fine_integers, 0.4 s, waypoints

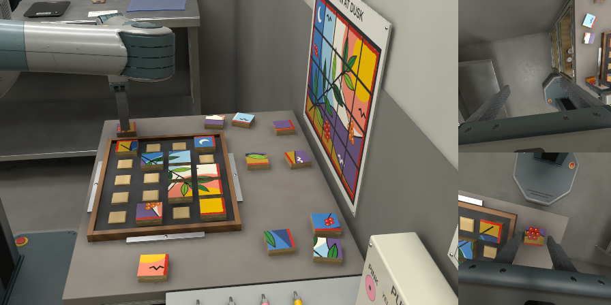R 391 7 42, 0 -1 -100, -10 100 -1, 64. L 527 342 311, 0 0 -100, 0 -100 0, 128. Base. Camera 569 -1169 673, 8 84 -54, 100 -10 0
39122,663,4243,1511,-31339,129,6424,52703,34219,31091,31393,25,-28,12800,0,0,0

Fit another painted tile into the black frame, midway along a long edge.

39183,614,1732,1508,-31333,88,6424,52722,34286,31110,31391,22,-35,12800,-1,-4,1
